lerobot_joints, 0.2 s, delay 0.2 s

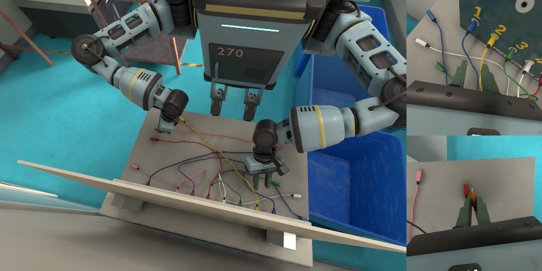R joints 98 49 -109 127 -117 101 -20, 354 -295 71, 9 -47 -88, -98 -20 1, 13. L joints 111 25 -120 109 -128 74 -61, 515 139 96, 54 18 -82, 37 -93 3, 30. Torso joints 491. Base. Camera 675 -15 765, -42 -12 -90, -21 98 -3
{"right_j1.pos": 97.5, "right_j2.pos": 48.8, "right_j3.pos": -108.6, "right_j4.pos": 127.1, "right_j5.pos": -117.3, "right_j6.pos": 101.0, "right_j7.pos": -19.9, "right_grip.pos": 11, "left_j1.pos": 111.2, "left_j2.pos": 24.7, "left_j3.pos": -119.7, "left_j4.pos": 108.9, "left_j5.pos": -127.8, "left_j6.pos": 74.2, "left_j7.pos": -61.5, "left_grip.pos": 27, "t1.pos": 490.9, "forward.pos": 0.0, "left.pos": 0.0, "turn_left.pos": 0.0}

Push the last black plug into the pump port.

{"right_j1.pos": 100.3, "right_j2.pos": 46.0, "right_j3.pos": -109.4, "right_j4.pos": 124.1, "right_j5.pos": -121.6, "right_j6.pos": 96.0, "right_j7.pos": -37.0, "right_grip.pos": 0, "left_j1.pos": 109.7, "left_j2.pos": 22.0, "left_j3.pos": -117.3, "left_j4.pos": 109.6, "left_j5.pos": -120.7, "left_j6.pos": 84.0, "left_j7.pos": -46.2, "left_grip.pos": 27, "t1.pos": 491.0, "forward.pos": 0.0, "left.pos": 0.0, "turn_left.pos": 0.0}
